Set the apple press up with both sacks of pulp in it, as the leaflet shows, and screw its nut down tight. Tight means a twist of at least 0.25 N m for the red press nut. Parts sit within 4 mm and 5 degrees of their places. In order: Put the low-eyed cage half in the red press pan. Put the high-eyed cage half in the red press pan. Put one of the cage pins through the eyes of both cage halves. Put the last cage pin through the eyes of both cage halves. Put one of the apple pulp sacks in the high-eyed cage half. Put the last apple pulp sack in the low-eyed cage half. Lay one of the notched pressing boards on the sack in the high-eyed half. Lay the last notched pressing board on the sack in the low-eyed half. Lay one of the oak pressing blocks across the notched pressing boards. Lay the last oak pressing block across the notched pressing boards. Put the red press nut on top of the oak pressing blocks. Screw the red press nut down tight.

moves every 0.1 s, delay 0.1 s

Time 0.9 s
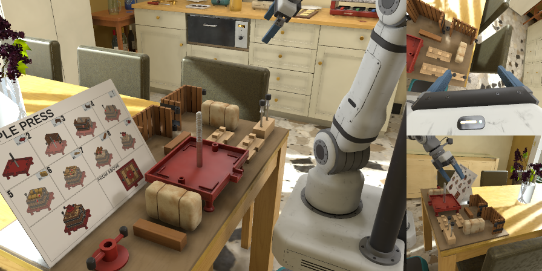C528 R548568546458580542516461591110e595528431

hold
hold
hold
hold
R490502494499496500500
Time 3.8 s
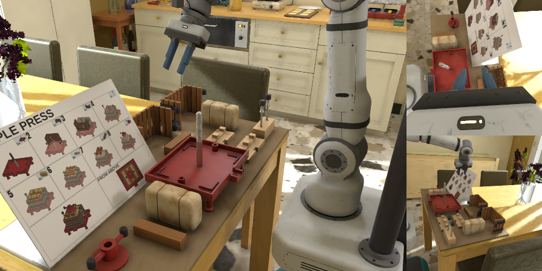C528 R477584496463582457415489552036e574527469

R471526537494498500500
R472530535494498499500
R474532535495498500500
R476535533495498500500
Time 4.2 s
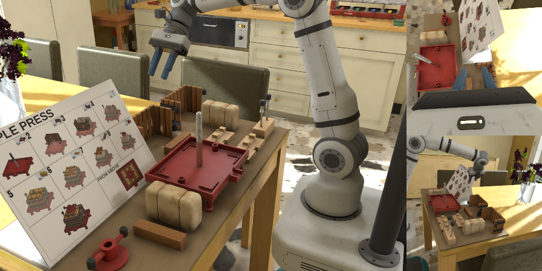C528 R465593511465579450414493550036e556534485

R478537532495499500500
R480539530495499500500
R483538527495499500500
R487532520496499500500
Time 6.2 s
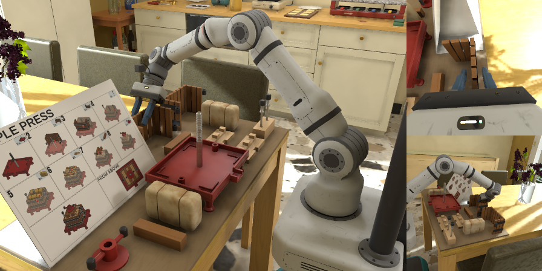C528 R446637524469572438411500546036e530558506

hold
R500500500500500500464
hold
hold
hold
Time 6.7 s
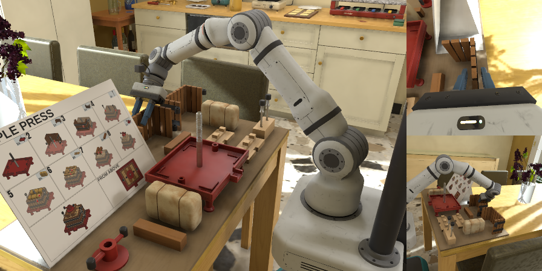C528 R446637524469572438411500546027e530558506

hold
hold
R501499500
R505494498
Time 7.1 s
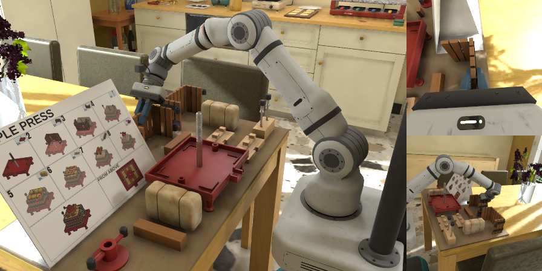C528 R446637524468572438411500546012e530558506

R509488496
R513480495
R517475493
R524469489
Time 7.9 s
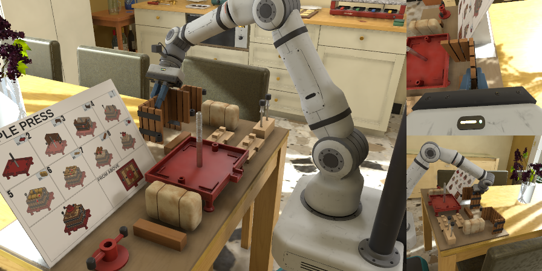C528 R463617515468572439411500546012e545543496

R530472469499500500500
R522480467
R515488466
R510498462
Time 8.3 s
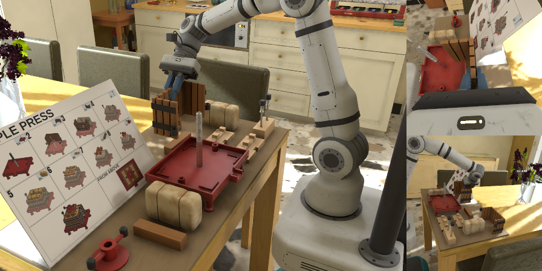C528 R474607502468572439411500546012e559533484

R508507458
R508514456
R509518459
R508518471
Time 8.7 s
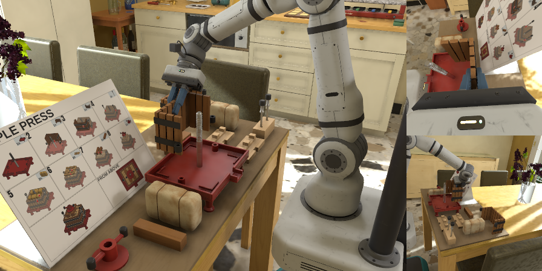C528 R477610486468572438411500546012e566529475

R506515484
R503508494
hold
hold
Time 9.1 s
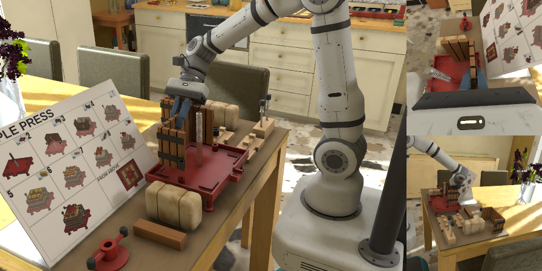C528 R479617477468572438411500546012e567528472

hold
R501504499499500500500
R501508498498500501500
R501509499
R501509500499500500500
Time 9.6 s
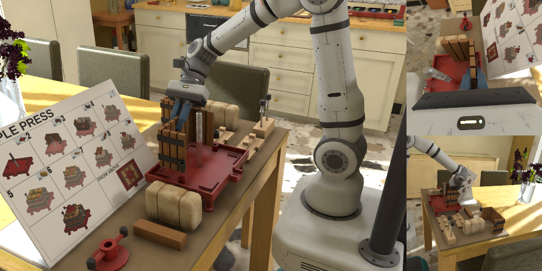C528 R479619477467571437411500546012e566529472

R500509499
R500508500
R501504502
R502501503
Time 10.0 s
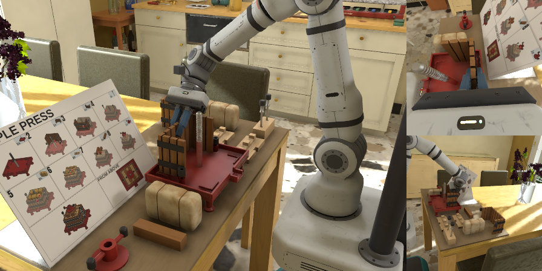C528 R479623477467570437411500546012e564529474

R501500501501500499500
R500501499502500499500
R498501500
R497500501501500499500
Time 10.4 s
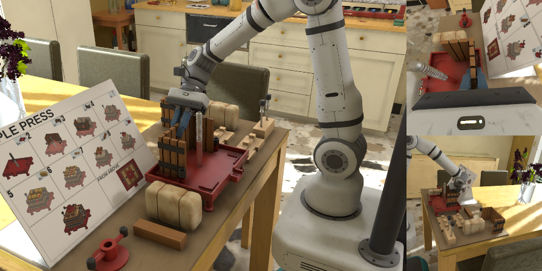C528 R480624477468571438411500546012e564529474

R497500501
R499501500
hold
hold
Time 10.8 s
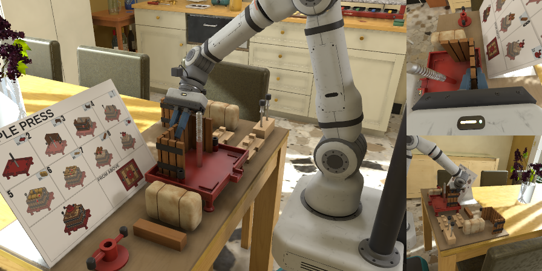C528 R479624477468572439411501546012e563530474

R500499500
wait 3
R500500500500500500515
R500500500500500500507
hold
hold
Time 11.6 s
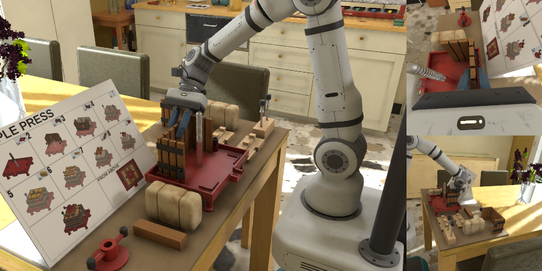C528 R479624477468572439411501546020e563530474

R500497500
R500488500
R501477501501500500500
R503467505506500498500
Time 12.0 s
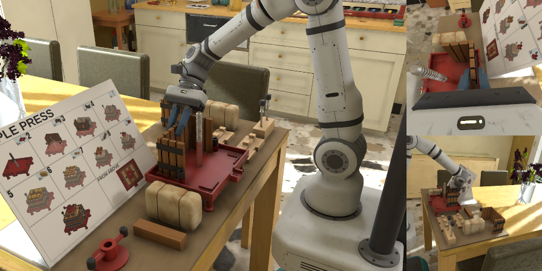C528 R479621477468572439411501546019e564529473

R503461510510500495500
R503460518513500493500
R502465528515500492500
R500474538517500491500
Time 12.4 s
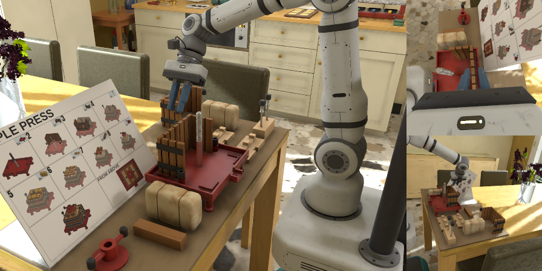C528 R480605483474583451411500546019e571527469

R497485547519500490517
R496496556522500488500
R495505560524500487500
R495512561525500487500
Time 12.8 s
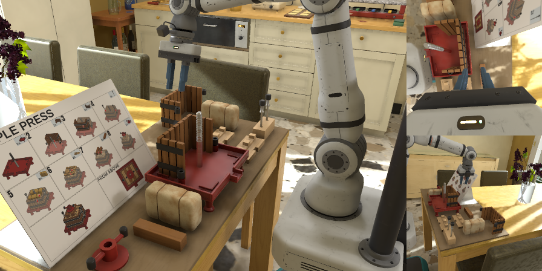C528 R479600504489597478411500547034e567528471

R494516561525500487500
R494518561525499487500
R494519561526499487500
R494518560525499488500
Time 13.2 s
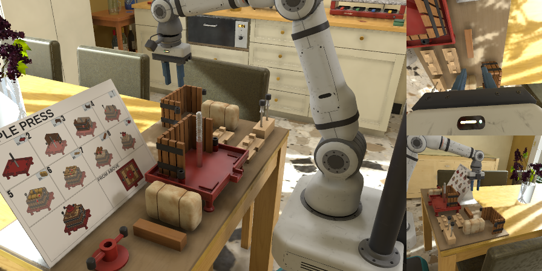C528 R477605527506599509412501547036e555533478

R494518560524500488500
R494518560523500488500
R494517558521499489500
R494516556519499490500
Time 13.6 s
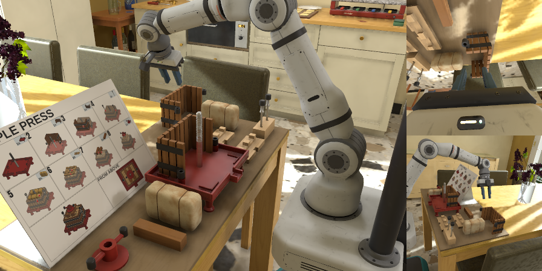C528 R474613556524586545412501547036e541540485

R495516550515499493500
R496516537508499496500
R499512523
R500506511
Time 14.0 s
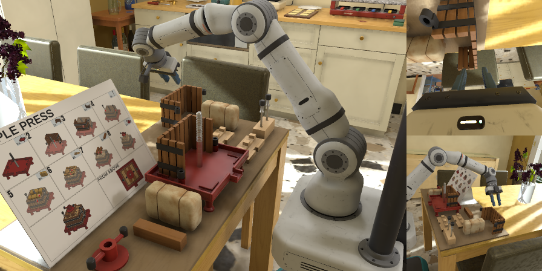C528 R473618573531575559411500546036e532550493

R500502503501500500500
hold
R500501499
R500504501
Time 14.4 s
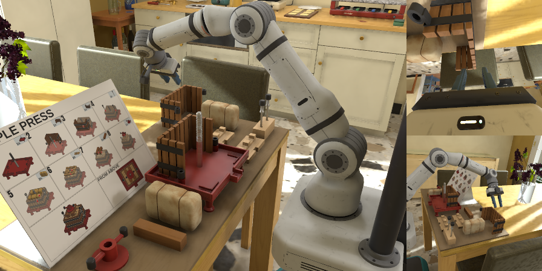C528 R473620576531574559411500546036e531551494

R503511504
R505519508
R507526512
R507529513
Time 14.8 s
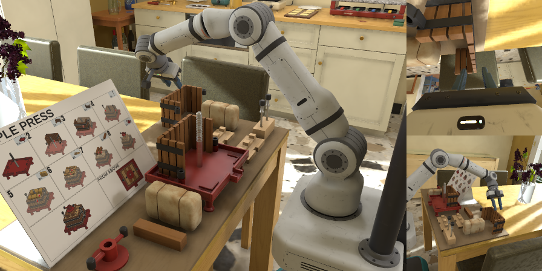C528 R474624578531574559411500546036e530552496

R506525511500501500500
R505519507
R504514506
R503510504
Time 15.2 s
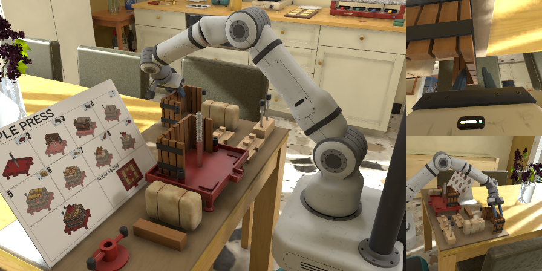C528 R476636582532574559412500547036e529555499

R501505502
hold
hold
R500499500500500500464
hold
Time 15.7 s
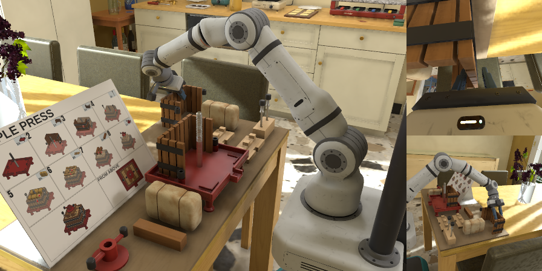C528 R477638583532574559412500547036e528556500

hold
hold
hold
hold
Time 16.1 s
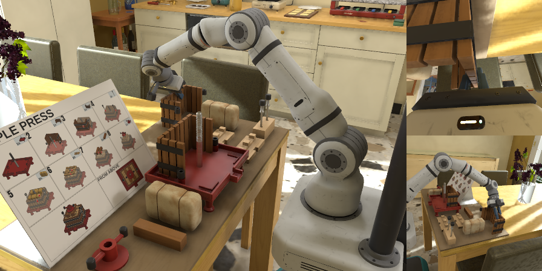C528 R477637583532574559412500547012e528556500

hold
R500492499500498500500
R500483498500495500500
R499470491500489500500
R498461482500482500500
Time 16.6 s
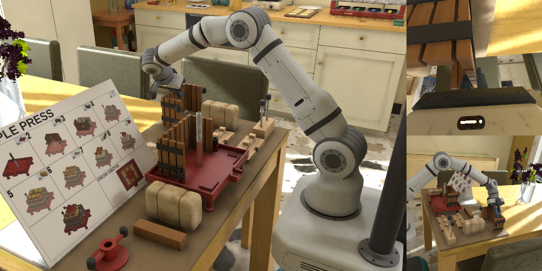C528 R477635583530574560410500544012e530554499

R496462474499477500500
R495470469499475500500
R494476468500474500500
R494478468500473500500
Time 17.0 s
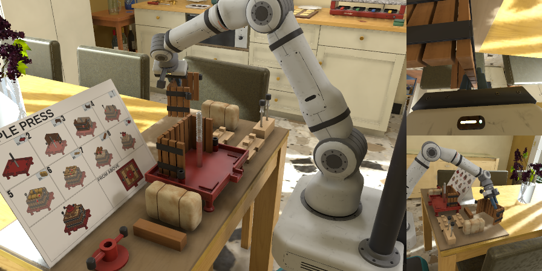C528 R475622575513574566402500519012e542541488

R495479469499473500500
R495480469499473500500
R497481469500473499500
R498481469500473499500
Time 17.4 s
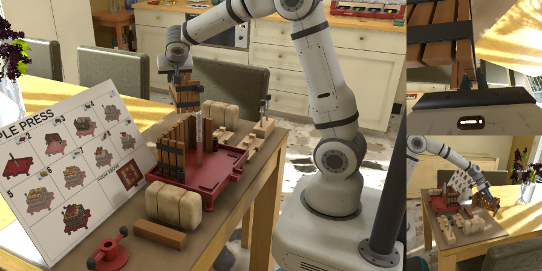C528 R473613562485574565402500478012e556532478

R499483471500475500500
R500484473500477500500
R501486475500479499500
R502488477499481499500
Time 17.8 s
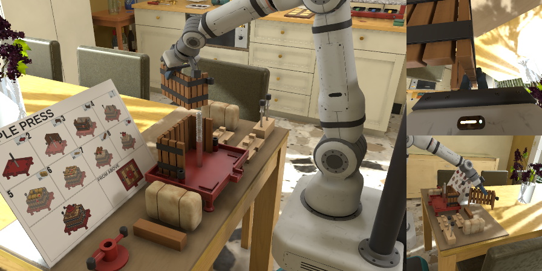C528 R472605547459574553420500439012e569528471

R503489480499483500500
R503489481500484500500
R504490480500484499500
R504490479500483499500
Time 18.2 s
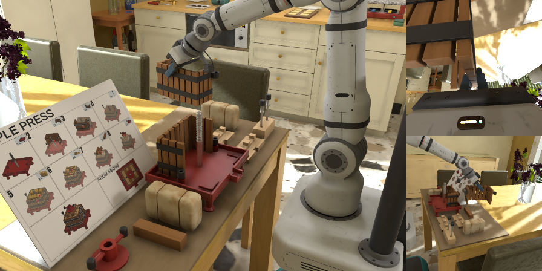C528 R472601538447574540439500421012e577526466

R505489478500482500500
R507488476500481500500
R509487472500479499500
R510486468501476499500
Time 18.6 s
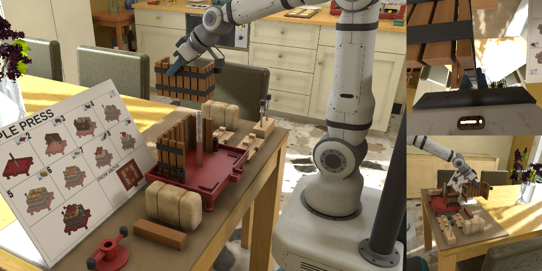C528 R474596528438574525462499408012e583526462

R512485465501474500500
R514484463500473500500
R517484462500472499500
R518484461500472499500
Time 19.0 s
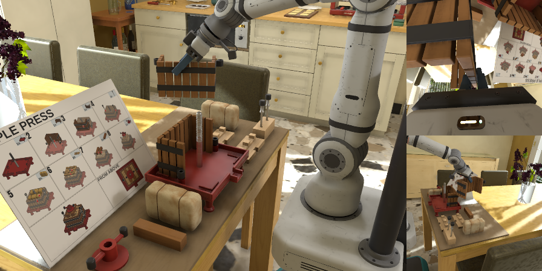C528 R479590514433574501498500400012e590525458

R519484460500472500500
R521485459500473500500
R523485459500473499500
R524484458500472499500
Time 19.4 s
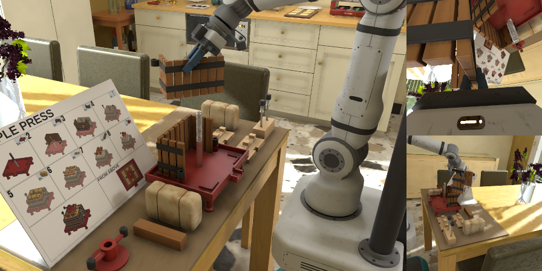C528 R487584497437574474538500407012e595526454

R525483458500472499500
R526484457500472499500
R527484457500472499500
R528484457500473500500
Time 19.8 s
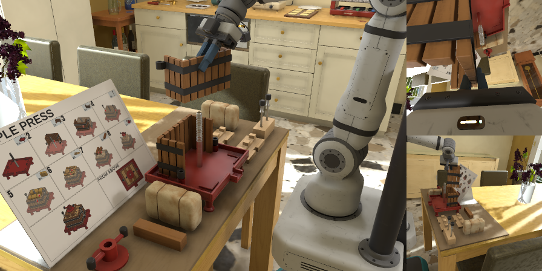C528 R497577478453574452572500430012e599526451

R527488457501480500500
R526494458501490499500
R521507466500496499500
R515521476
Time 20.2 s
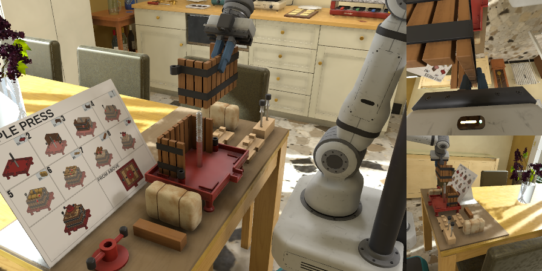C528 R508572460468574441588500453012e607528448

R507536487
R504547495
R501553500
R501555501
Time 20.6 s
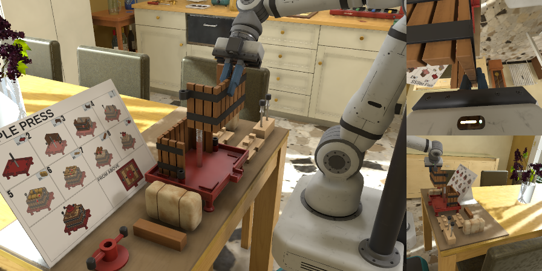C528 R512587453469574440589500454012e612529447

R501554501
R501550501
R501541501
R501530500
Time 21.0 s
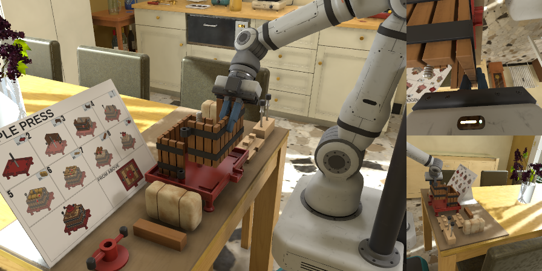C528 R512610453469574440589499454012e605527451

R501516500
hold
hold
hold
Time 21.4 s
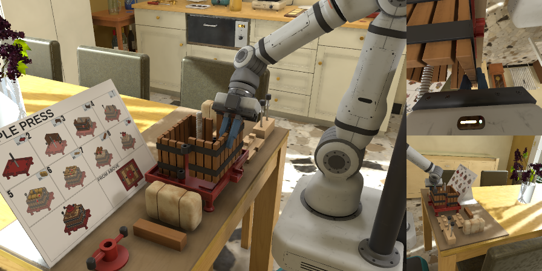C528 R512619453469574440589499454012e601527453

R496502503502500500500
R492505506503500500500
R491507506
R493507504502501500500
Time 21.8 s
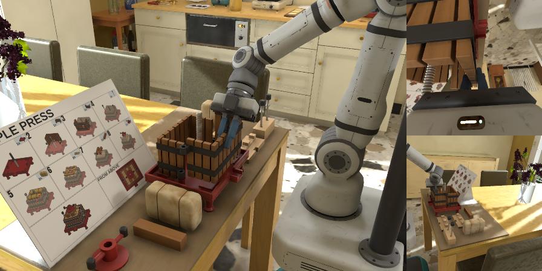C528 R511619453469575441589500454012e599526454

R497507502
R499507501
R499505500
R499502499
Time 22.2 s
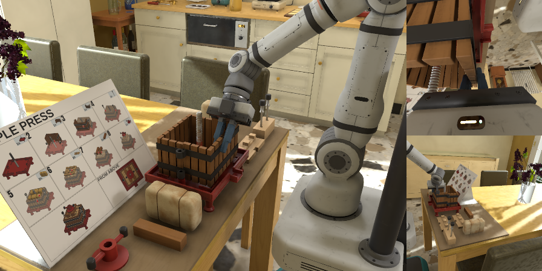C528 R509623455469576443588501453012e596526456

R499500500499500501500
R500500501498500502500
R501500502
R502500501
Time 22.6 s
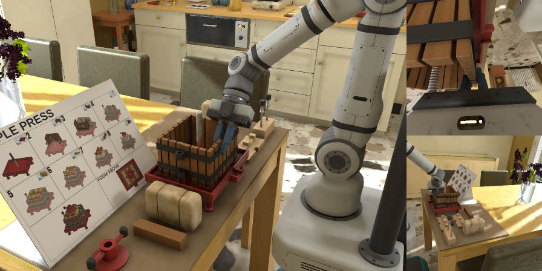C528 R509624455469575441588500453012e594526456

hold
R502501501500500500500
hold
hold
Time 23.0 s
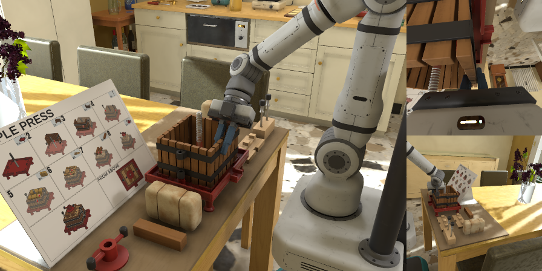C528 R509625455468574441588501453012e594526456

hold
R500499500500500500500
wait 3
R500500500500500500514
R500500500500500500507
hold
hold
